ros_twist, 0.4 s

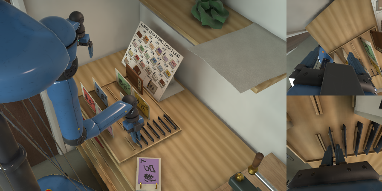R 345 -349 832, -13 -22 -97, 87 -49 0, 14. L 596 125 1025, 0 0 -100, 26 -96 0, 94. Base. Camera -505 -810 2136, 62 31 -72, 46 -89 1

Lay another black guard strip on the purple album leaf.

right_twist: {linear: {x: 0.000, y: 0.000, z: -0.001}, angular: {x: 0.00, y: 0.00, z: 0.00}}
right_gripper: {position: 0.000}
left_twist: {linear: {x: 0.000, y: 0.000, z: 0.000}, angular: {x: 0.00, y: 0.00, z: 0.00}}
left_gripper: {position: 0.094}
cmd_vel: {linear: {x: 0.000, y: 0.000}, angular: {z: 0.000}}
